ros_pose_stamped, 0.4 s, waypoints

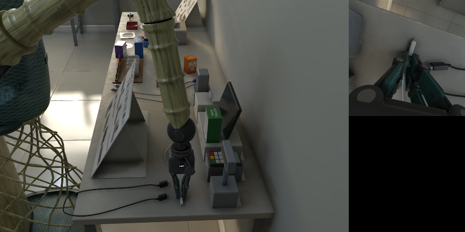R 601 -497 22, -2 -15 -99, -98 18 0, 7. Base. Camera 393 -1217 853, 20 79 -58, 97 -24 1
pose: {position: {x: 0.6007, y: -0.4967, z: 0.0220}, orientation: {x: 0.638, y: -0.766, z: 0.049, w: 0.056}}
gripper: {position: 0.0069}
base: {forward: 0.0000, left: 0.0000, turn_left: 0.000}

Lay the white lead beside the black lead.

pose: {position: {x: 0.6012, y: -0.4963, z: 0.0209}, orientation: {x: 0.638, y: -0.766, z: 0.048, w: 0.054}}
gripper: {position: 0.0201}
base: {forward: 0.0001, left: 0.0000, turn_left: 0.000}
